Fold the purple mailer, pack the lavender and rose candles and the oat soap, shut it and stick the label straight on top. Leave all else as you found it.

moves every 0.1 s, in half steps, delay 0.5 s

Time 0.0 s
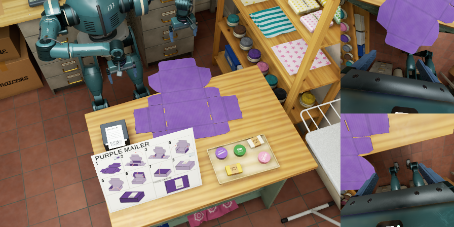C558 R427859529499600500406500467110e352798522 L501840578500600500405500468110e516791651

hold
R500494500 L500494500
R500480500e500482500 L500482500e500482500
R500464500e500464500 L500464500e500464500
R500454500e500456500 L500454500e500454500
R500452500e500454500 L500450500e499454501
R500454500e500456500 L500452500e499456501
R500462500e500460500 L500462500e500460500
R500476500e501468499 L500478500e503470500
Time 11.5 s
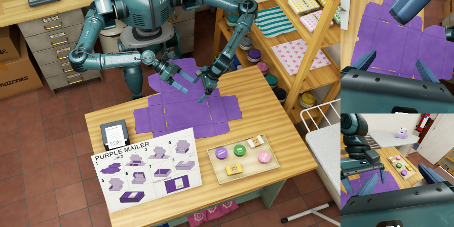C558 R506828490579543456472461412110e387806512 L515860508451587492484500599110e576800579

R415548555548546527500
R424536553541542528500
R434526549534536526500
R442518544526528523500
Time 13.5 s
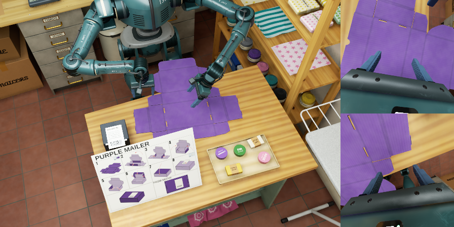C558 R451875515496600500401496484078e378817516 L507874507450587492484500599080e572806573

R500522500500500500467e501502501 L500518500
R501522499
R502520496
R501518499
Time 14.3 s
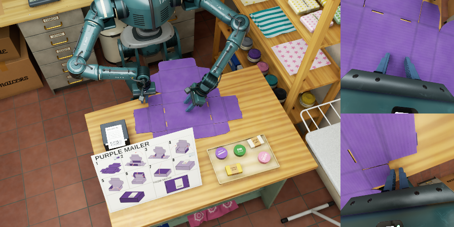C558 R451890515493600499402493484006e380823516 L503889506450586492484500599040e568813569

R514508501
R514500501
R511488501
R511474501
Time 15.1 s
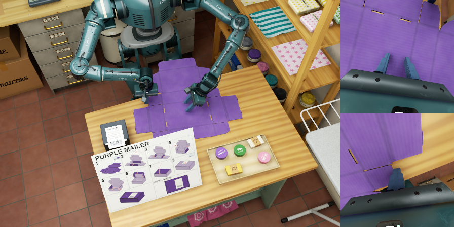C558 R453892515491600499402491484000e383825516 L503889506450586492484500599040e568814569

R500490497
R471512494
R464532492
R476544495e477512510
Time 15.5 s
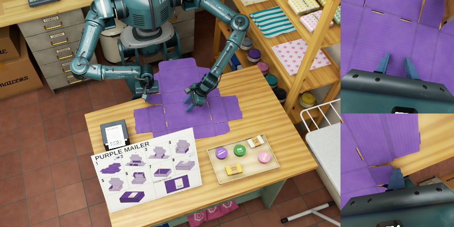C558 R454885516491600499402491484000e384822515 L503889506450586492484500599040e568814569

R492544497e491512505
R501536499e504512502
R514524501
R521512500
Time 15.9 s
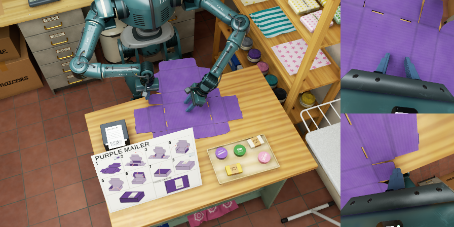C558 R454883516492600499402492484000e382821515 L503889506450586492484500599040e568814569

R523512501500500497500
R517514501
R513508499
R514502501
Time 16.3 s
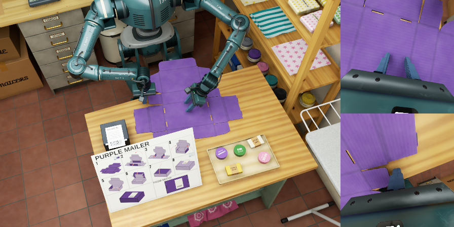C558 R451891515493600499402493484000e380824517 L503889506450586492484500599040e568814569

R511496501
R506488500
R507480499
R508474500
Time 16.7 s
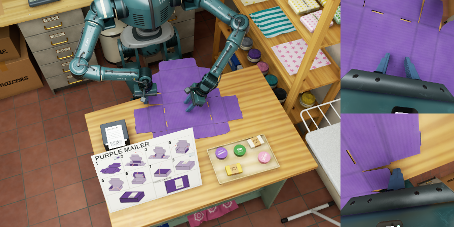C558 R452892515492600499402492484000e382825516 L503889506450586492484500599040e568814569

R513470499
R516470499
R520472501
R523472501
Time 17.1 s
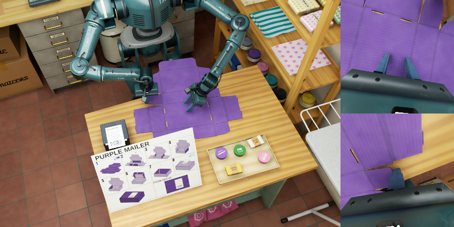C558 R454891516493600499402493484000e383825516 L503889506450586492484500599040e568814569

R525476501
R525480501
R525486501
R528490501
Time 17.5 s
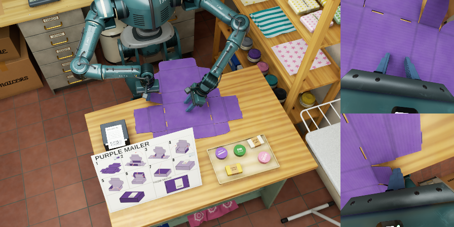C558 R456884516493600499401493484000e384822515 L503889506450586492484500599040e568814569

R528496501
R530504503
R530508503
R530512503e530498497
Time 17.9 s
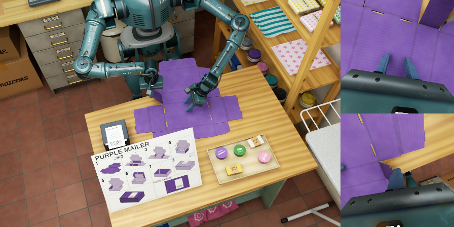C558 R461879517493600499401493484000e389820514 L503889506450586492484500599040e568814569

R534512502
R538512503
R538518503
R535524503
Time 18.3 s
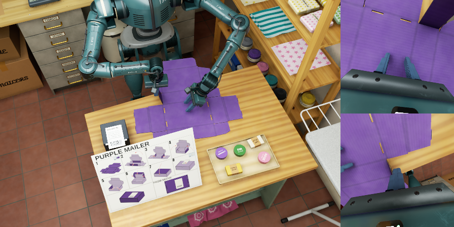C558 R467877518493600499401493484000e396820513 L503889506450586492484500599040e568814569

R532528503502500496500
R528532501502500493500
R523536501500500494500
R514530501
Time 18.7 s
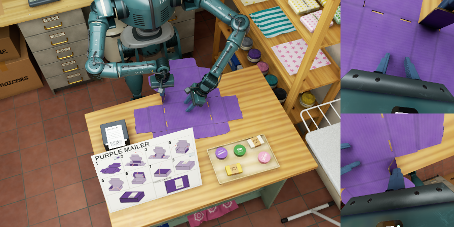C558 R474879519493600499401493484000e403821512 L503889506450586492484500599040e568814569

R507486499
R499436499501500499540
R492414497
R480420496e479454489
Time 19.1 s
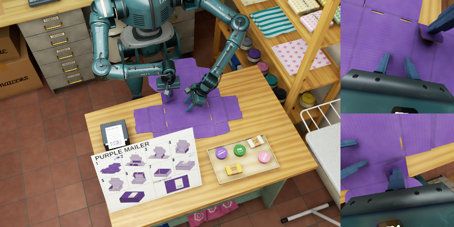C558 R482885520496600499401496484000e409824514 L503889506450586492484500599040e568814569

R453452496500500497500
R435482497500500494500
R452500498502500496500
R485502498
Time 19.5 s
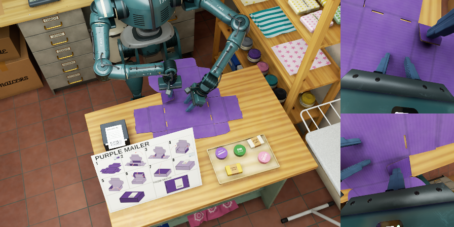C558 R483882520497600499401497484000e410823513 L503889506450586492484500599040e568814569

R500502497
hold
hold
hold
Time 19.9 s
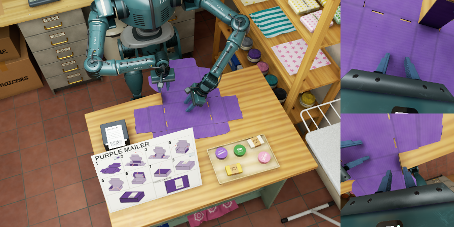C558 R474870520500600499401500484035e399817512 L503889506450586492484500599040e568814569

R502504496
R500504494
hold
hold
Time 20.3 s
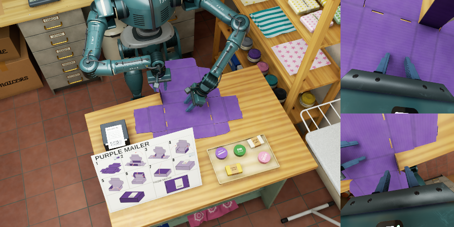C558 R472870520500600500401500484040e397818512 L503889506450586492484500599040e568814569

hold
R497528497 L504502502
R497554497 L510484502
R503562500 L514468501
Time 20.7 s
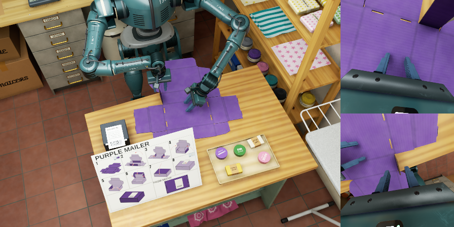C558 R472870519500600500401500484040e397818512 L503889506450586492484500599040e568814569

R510556502500500500460 L514460501
R508536500 L514462504
L513462502
L513462502e511474512
L513460502
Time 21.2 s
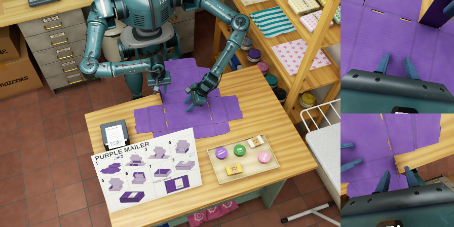C558 R471876519500600500401500484040e396821513 L504888506450586493484499599040e569813570

L513462502
R500500503 L514466504
R495498512 L514476512
R492498524 L514486522
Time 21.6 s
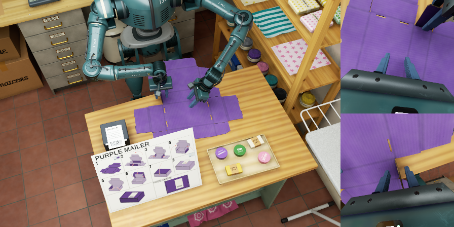C558 R473884519500600500401500484039e398825514 L507879507450587492484500599040e572809572

R487498539 L513492526
R483500547 L514494528
R485500540 L514492528
R489500529500500500520 L514492528
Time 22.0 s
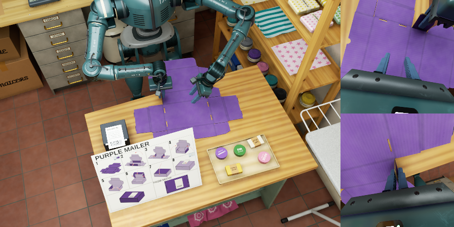C558 R473884519500600500401500484003e398824514 L510870507450587492484500599040e574804575

R493502517 L513492526
L509496525
R502496496 L492508512e503494506
R505480490e503486494 L474524502
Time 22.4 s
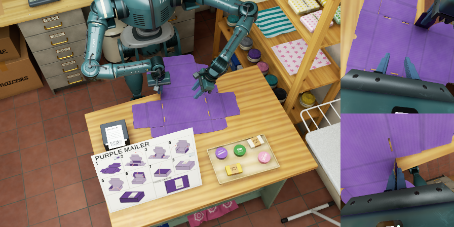C558 R470884527500600500401500485002e396825514 L513868513450587492484500599040e577803580

R507444483500492500500e505462490 L463530495
R508418474500482500500e506448489 L463532495
R515444451499462501500 L466532495
R522484429497444503500 L465530494
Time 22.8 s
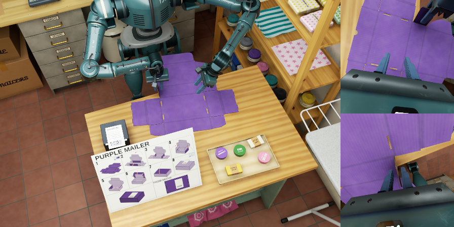C558 R468884531500600500401500485022e395826514 L516866519451587492484500599040e581802586

R525506421497438503500 L466532493
R526512418497436503500 L469534496
R526512418497436503500 L475534496
R526512418496436501478 L482536498
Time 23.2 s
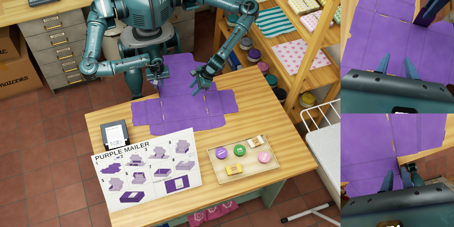C558 R470873527500600500402500478022e396819513 L509872518451587492484500599040e578803581

R526514418496434501500 L492534500
R526514418497434503500 L497528500
R527514419497436503500 L500522500
R527514419496436501500 L500520500
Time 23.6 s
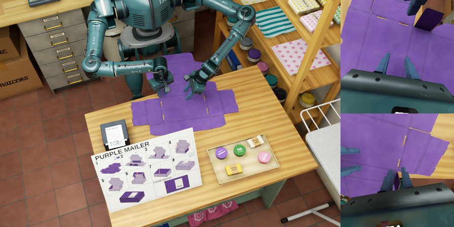C558 R475872511499600498422498438022e400816512 L502879517451587493484500599040e574806575

R526520415496436501500 L500518500
R524528416497442500500 L500516500
R519542432499462501500 L501518501
R513554448499482501500
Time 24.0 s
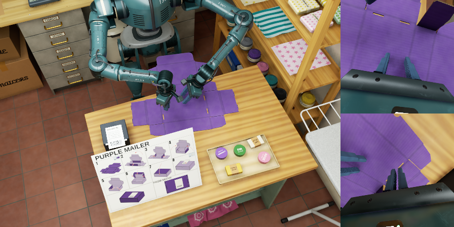C558 R481875493499600496460496408002e408816512 L499887516451587492484500599040e572810573

R508556455497492500500
R506540471499496499500
R503518489
R502506496
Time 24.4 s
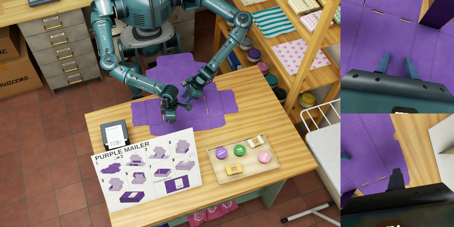C558 R487879474501600494506494400000e421817514 L499889516450586492484500599040e572812573

hold
hold
hold
hold
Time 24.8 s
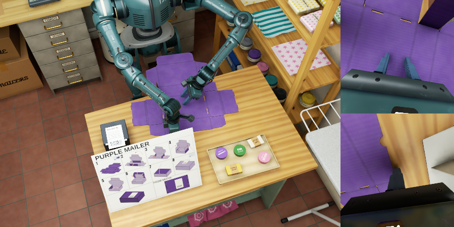C558 R489889465501600494515493401000e435821520 L499889516450586492484500599040e572812573

R499516493 L500520500501502499500
R496526490500502500500 L500524497
R498522504 L500524497499502499500
R498512513
R498514515501502501500
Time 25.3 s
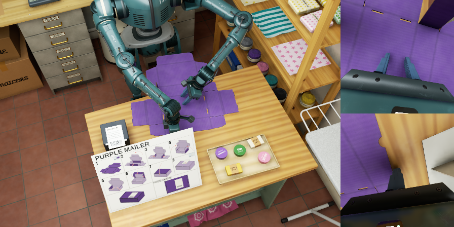C558 R489889465502600493515493401000e435821520 L499889516450586492484500599040e572812573

R499516511
R500512508
R501504507
R501492507
